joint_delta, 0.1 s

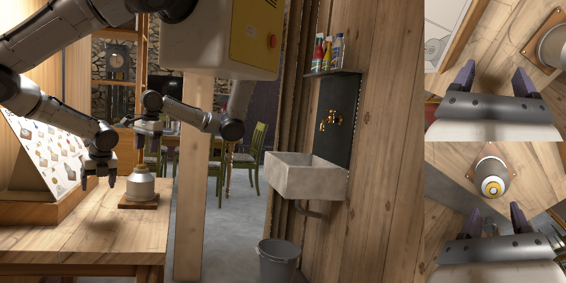R joints 20 27 -47 117 31 -106 141, 389 -129 209, 8 0 -100, 99 7 8, 55. L joints 58 28 -112 104 28 -59 -104, 399 69 111, 31 -15 -94, -42 -91 0, 73. Torso joints 582. Base. Camera -402 655 404, 54 -83 -14, -83 -55 7

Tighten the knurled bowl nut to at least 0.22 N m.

R474574519586483528507505 L501500500501501499500501 B500500500
